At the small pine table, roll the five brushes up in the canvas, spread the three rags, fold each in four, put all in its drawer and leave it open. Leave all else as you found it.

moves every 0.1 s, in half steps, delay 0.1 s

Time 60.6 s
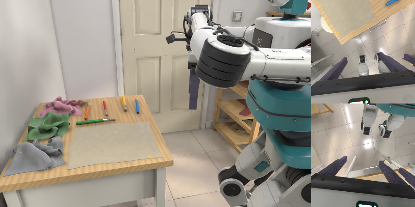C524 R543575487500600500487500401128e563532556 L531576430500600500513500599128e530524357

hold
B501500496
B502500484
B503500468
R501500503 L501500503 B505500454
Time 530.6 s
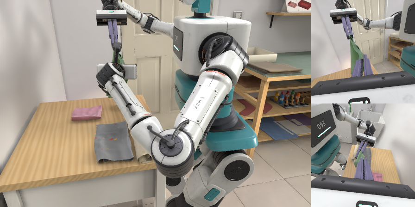C524 R457538483517564425402500478002e491527585 L467558472503517598600500497006e508571348

L495496492500500500497
hold
hold
hold
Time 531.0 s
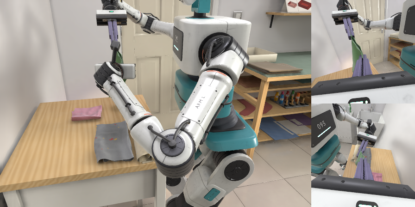C524 R457538483517564425402500478002e491527585 L466557470503517598600500497003e508571347

hold
hold
hold
hold
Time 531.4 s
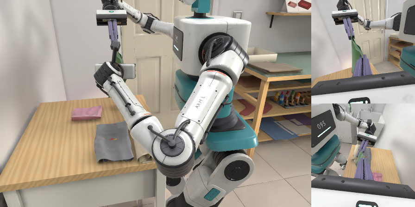C524 R457538483517564425402500478002e491527585 L466557470503517598600500497003e508571348

hold
hold
hold
hold
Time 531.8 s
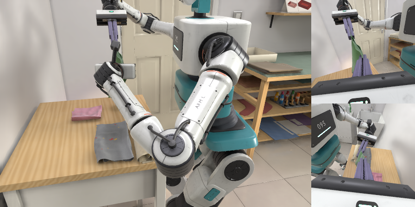C524 R457538483517564425402500478002e491527585 L466557470503517598600500497003e508571348

hold
L501500498
hold
L500500500
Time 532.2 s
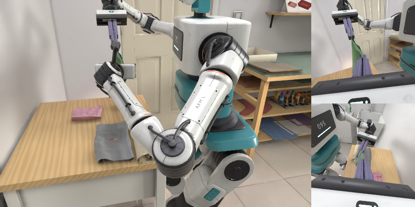C524 R457538483517564425402500478002e491527585 L467557470503517598600500497003e508571347

hold
hold
hold
hold
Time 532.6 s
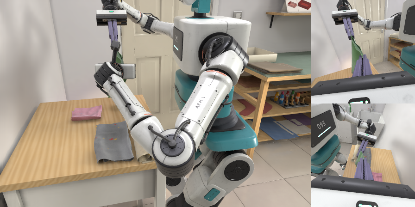C524 R457538483517564425402500478002e491527585 L467557470503517598600500497003e508571347

hold
hold
hold
hold
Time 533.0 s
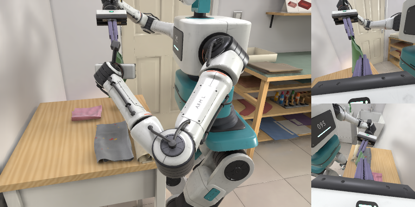C524 R457538483517564425402500478002e491527585 L466557470503517598600500497003e508571347

hold
hold
hold
hold
hold
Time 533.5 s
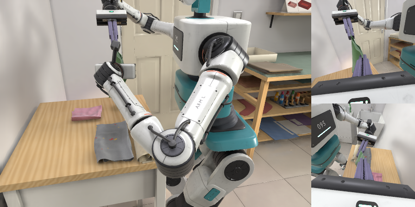C524 R457538483517564425402500478002e491527585 L467557470503517599600500497003e508571347

hold
hold
hold
hold
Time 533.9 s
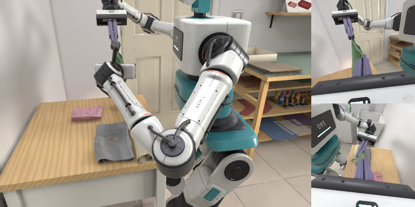C524 R457538483517564425402500478002e491527585 L467557470503517598600500497003e508571347

hold
hold
hold
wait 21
R499502502 L500500500496500500500
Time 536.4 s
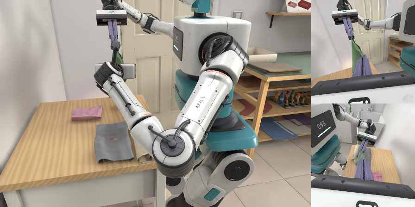C524 R457538483517564425402500478002e491527585 L467557470503517598600500497003e508571347

R499502506 L498500499490498501500
R498504511498500499500 L496500500486496501500e483464490
R497506512 L496498500481494500500
R496508514497500501500 L496498500479492499500
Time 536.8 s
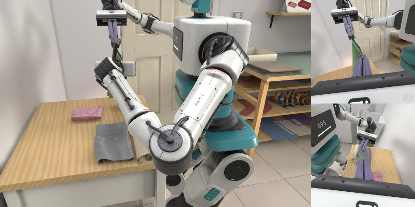C524 R457539484517564425402500478002e491528585 L466557470502522598600500498003e506567346

R496508514497500501500 L496498500479492499500
R497506512 L496498502481494500500
R497506512498500499500 L496498502484496500500
R497506512 L495496501484496500500
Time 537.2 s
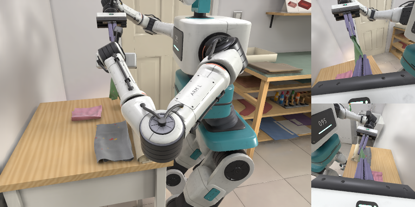C524 R456541487517562424402500478002e493529587 L465556470496536593600500504003e501558346

R497506512497500501500 L495496501482494499500
R497504512 L495494501482494499500
R497506512 L495494501482494499500
R495506511498500499500 L493494503484494500500
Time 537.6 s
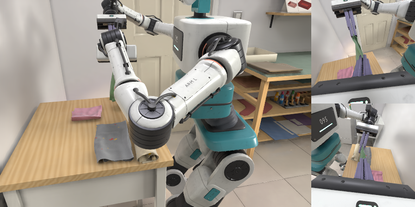C524 R456542489517561423402500478002e495530588 L464555471493549587600500508003e495551348

R497506512 L495494504485496498500
R497506512 L493494503483496497500
R497506512498500499500 L493494503482494499500
R497506512 L494494506482494499500
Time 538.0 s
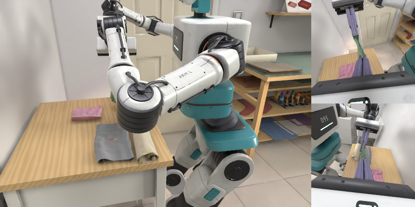C524 R455543492517560422402500478002e497531589 L462554471490560580599500512003e489544352

R497506512 L494494506483494497500
R497506512499500502500 L492494505483494497500
R497506512497500501500 L492494505480494498500
R498508515 L494494506479494496500
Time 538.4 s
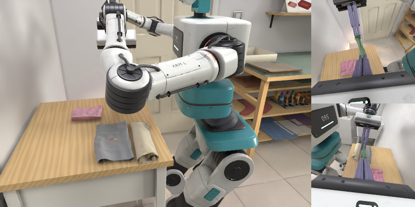C524 R455545494517559421402500478002e499532590 L461553473488570571599500517003e483537358

R498508515498500499500 L494492506481494496500
R497506512 L495494504485496498500
R497504510 L496496502489496498500
L497498501494498499500
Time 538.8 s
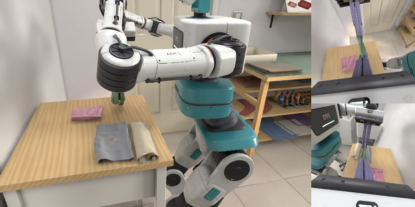C524 R454546497518557420402500478002e500533591 L459551474487579560598500521003e478528366

hold
hold
hold
hold
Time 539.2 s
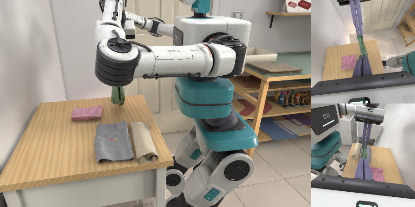C524 R454547497518557420402500478002e501533591 L459551475487581557598500521003e478527368

hold
R491502506497500501500 L493504500498500499500
R484506511494500499500 L485510502496500500500
R474512517492500498500 L474518508494500499500
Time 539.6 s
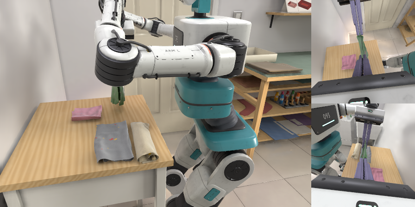C524 R453547498518556419402500478002e501533591 L459551475488581557598500522003e477527368

R464516520489500498500 L466522510492500498500
R460518523488500497500 L463528510489500498500
R460522523488500497500 L465532512489500498500
R468524518491500499500 L473532507493500500500e493500519
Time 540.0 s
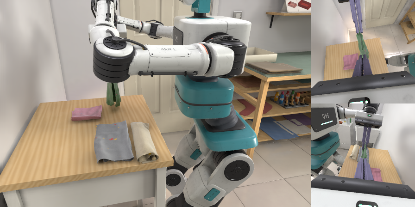C524 R446550501520547414403500478002e499536590 L451557478489585552598500521003e475527374

R477524514494500499500e497504498 L480534502496500500500e497504505
R492530509 L494538499
R502536508 L504542498
R511538509502502501500 L511542497
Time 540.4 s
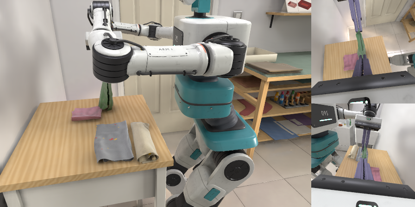C524 R442556503520543412403500477002e498538589 L448563480489586550598500521003e473528377

R515534509 L517536499
R520526510 L522526499
R524516510 L526518499
R530510511 L532514501
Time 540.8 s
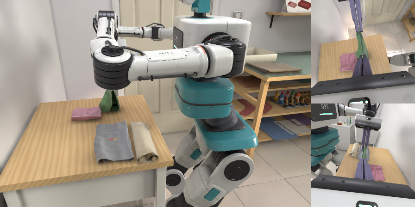C524 R447563504520543412402500478002e502540592 L452570480489586550598500521003e474532376

R534508514 L537512504
R538508514 L542510504
R538508514 L542510504
R538508514 L542512504498500499500
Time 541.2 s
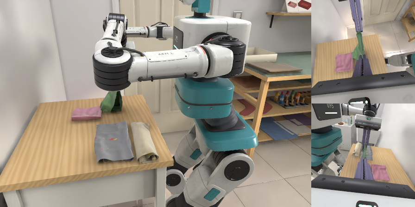C524 R455565506519543412402500478002e509539595 L460572482489586550598500522003e474533376

R538510514 L542514504
R538516514 L542518504
R537522513501500498500 L542524504498500496500
R536528515502500497500 L540530503499500495500
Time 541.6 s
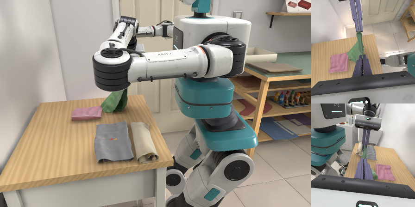C524 R463568508519543412402500478002e517536598 L468575484489586550598500522003e473534377

R534532514503500495500 L539534505500500493500
R530534511503500495500 L538538502500500493500e500516500
R529534510503498495500 L534536502500502493500
R524532510502498492500 L528534500500502493500
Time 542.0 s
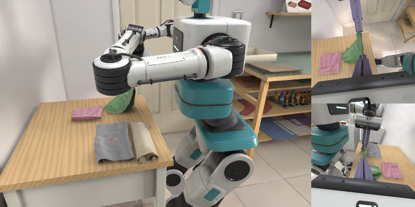C524 R471575510521543412402504478002e524535599 L476583486492586550597496522003e473537378

R520532510502500492500 L527536502501500491500
R517536510505500491500 L525538501502500489500
R514534508505500491500 L522536499501500491500
R510526506502500492500 L515528498500500493500
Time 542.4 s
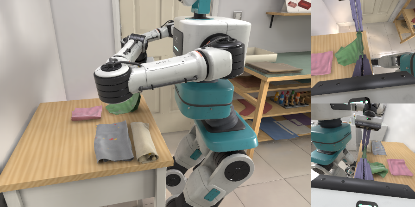C524 R475583511524543413403510478002e525535600 L481590487498586551597490522003e473542379

R506518506503500495500 L513520498500502493500
R501510505
R500504504
L503502495
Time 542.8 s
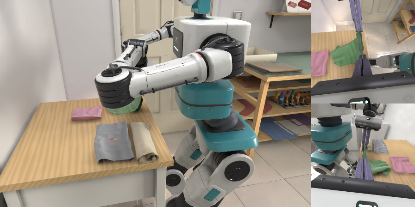C524 R477586511526543413403514478002e525536600 L483593487501586552597486521003e474545378

hold
R499498506 L502500497
R501486510501500498500 L504490500499500497500
R502472515502500497500 L509474508500500496500
R506454525502500492500 L514454515500500493500
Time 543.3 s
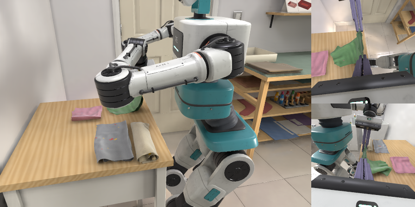C524 R477584512526543413404515478002e525535600 L483591488501585552597485522003e474545379

R512438531503500490500 L518440520500500488500
R516432528503500490500 L523434521501500487500
R520434524503500488500 L527434517503502488500
R526436518503498488500 L533438511503502488500
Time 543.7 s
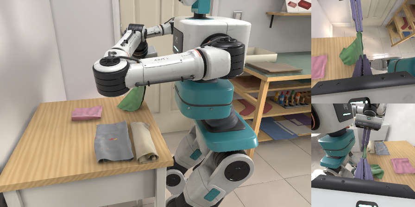C524 R480573516528543414404520479002e530532600 L486580493507584553595479522003e472540384

R531440514503498488500 L541442506501502487500
R538442514504500486500 L546442505501500487500
R541444513504500486500 L548444506501500487500e495470516
R537456513503500488500e528492500 L545456506501502487500
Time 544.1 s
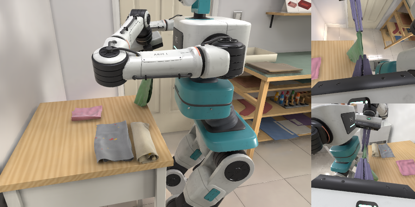C524 R487560519532541415407530479002e536528601 L494567495514582555593470521003e470535388

R530472511503498488500 L539472505503502488500
R523492509503498488500 L529494501503502488500
R516510508503498490500 L522512499502502489500
R510524506503500490500 L517526499502502489500
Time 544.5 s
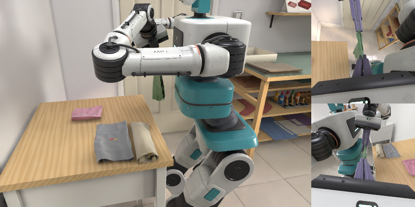C524 R494554521536540416410539480002e541527600 L502561497522579557590461520003e470533391

R506536506503500490500 L513534498502500489500
R501546505503500490500 L507544497502500489500
R498554503503500490500 L503552495502502489500
R496566502505500489500 L503564495500502488500
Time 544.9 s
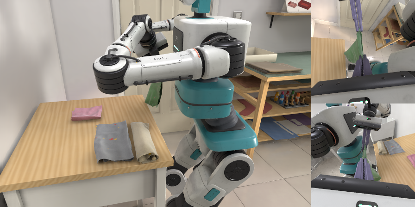C524 R495562521539538416413546480002e540527600 L504569498527577558587454519003e471540389

R495574504505498489500 L502574497501500487500
R493580503505500489500 L502580497503500488500
R495582501506500490500 L500580496502502489500
R496576502505500491500 L500574496502502489500
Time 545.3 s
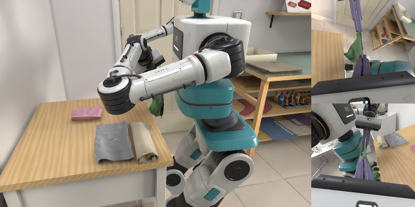C524 R494579521543536417418554481002e534530601 L504585497534573559583447518003e474553385

R495566504504500493500 L502564497501500491500
R496550502503500495500 L502550497501500494500
R496534502503500495500 L502532497500500496500
R498516503 L500516496
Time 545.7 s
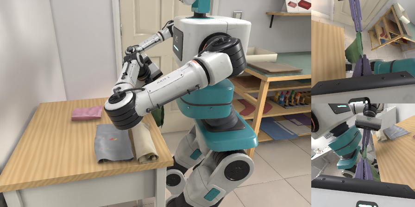C524 R494591521544535417421558482002e528534600 L504597497538570560579442518003e478562383

L502506497
hold
hold
hold
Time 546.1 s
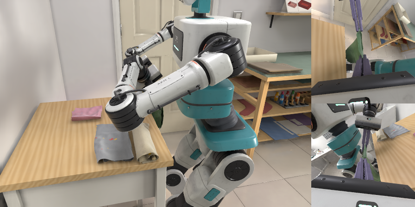C524 R494592521545535417421559482002e527535600 L503598497538570560579442518003e478564383

hold
hold
hold
hold
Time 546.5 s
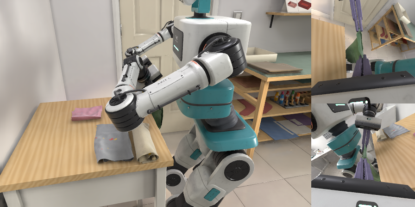C524 R494592521545535417421559482002e527535600 L503598497538570560579442518003e478564383

hold
hold
R487508502501498498500 L494506494500502496500
R475514499503498495500 L482512491501502494500
R463520496503500490500 L467520489502500489500e507508488
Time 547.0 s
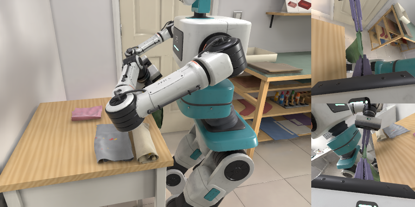C524 R493593520545535418421559482002e525536600 L503599497539570560579441518003e479564382

R453524493505500489500 L459524487503500488500
R447522491505500489500 L453522485502502489500
R447516491504500493500 L451516484501502491500
R449510492502500497500 L454508486
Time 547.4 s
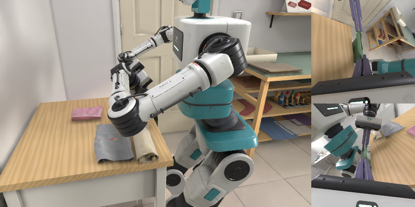C524 R485597519548533418426565482002e515543597 L495603496543566561574435517003e480567381

R450502493 L456502487
R452498494 L456500487
R453498493e460508481 L456500487
R451500492 L457500486
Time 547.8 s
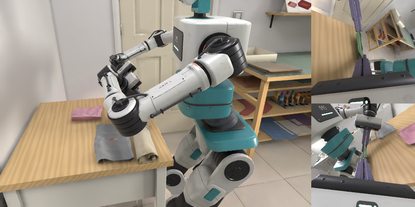C524 R474598516548532419427567483002e507548593 L484604493546564562573433516003e480566382

R451498492 L455500485
R453498493 L454500486
R453496493 L456498487
R455496494 L456498487
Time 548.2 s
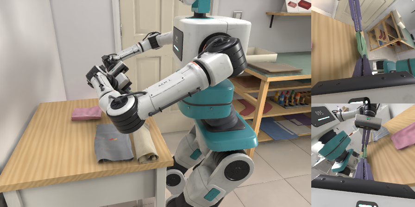C524 R465598514548532419428567483002e499551588 L475604491546564561573433516003e479565383

R455496494 L457498486
R456494492501500503500 L457498486499500502500
R457492493501500505500 L456496487499500506500
R458490496499500509500 L458494489498500508500e490478505
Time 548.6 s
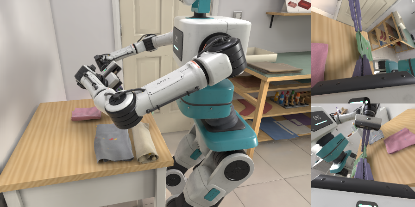C524 R454597512548532418427566483002e491553582 L465603489545564561573433516003e477563386

R458490496498500511500 L458494489497500512500e489474503
R459488494498500515500 L459492487495500516500
R460486492499500518500 L459490487497500517500
R464484494499500518500 L461490488496500519500
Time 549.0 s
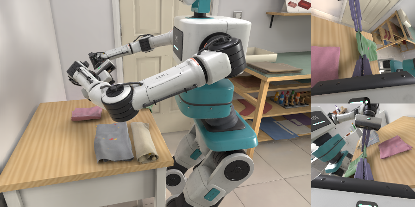C524 R446595510546534418422560482002e486553578 L455601487540569560578440518003e475558387

R465484495496500519500 L461490488495500520500
R465484495495500523500 L461490488494500525500
R465482495495500527500 L461488488494500529500
R465480495494500534500 L461486488493500531500
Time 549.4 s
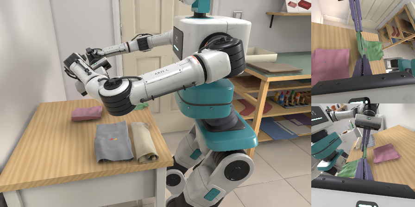C524 R438592508540538417414547480002e484551576 L447598485528576558586453519003e474554387

R469480497494500534500 L461486488492500533500
R475482499495502527500 L468488490492500528500
R482488499496502521500 L479492492495500520500
R490494501 L490498494
